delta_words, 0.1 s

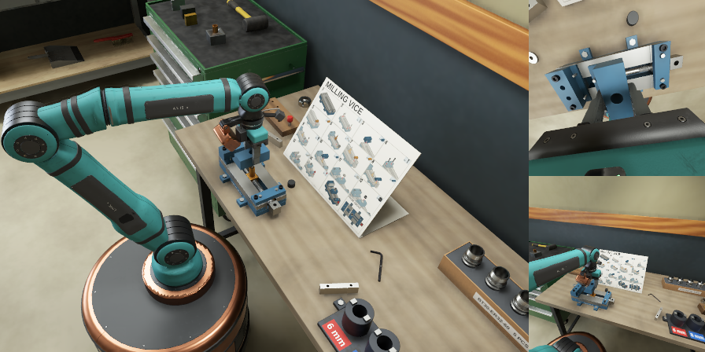R -28 891 1003, 0 100 0, 49 0 -87, 40. Camera 1842, 1 70 72, 100 -1 0

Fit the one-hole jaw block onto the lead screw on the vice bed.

R down 5 tipaway 0 close 10
